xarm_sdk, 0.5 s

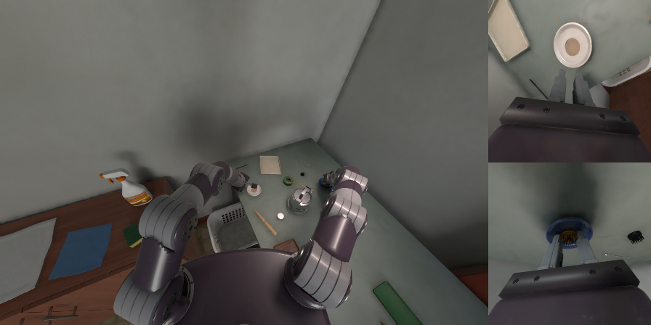R 542 -577 28, 38 -13 -91, 34 94 0, 30. L 549 -68 66, 34 -30 -89, -67 58 -46, 18. Base. Camera 22 -11 876, 66 -6 -75, -10 -100 0
right.set_servo_cartesian([542.1, -576.7, 28.3, 179.9, 23.8, 160.1])
right.set_gripper_position(271)
left.set_servo_cartesian([548.8, -68.1, 66.4, -152.9, 0.0, -130.9])
left.set_gripper_position(163)
base.move(0.0, 0.0, 0.0)

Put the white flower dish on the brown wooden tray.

right.set_servo_cartesian([542.0, -576.7, 28.1, 179.9, 23.9, 160.1])
right.set_gripper_position(3)
left.set_servo_cartesian([500.2, -68.5, 66.3, -153.5, -0.4, -138.0])
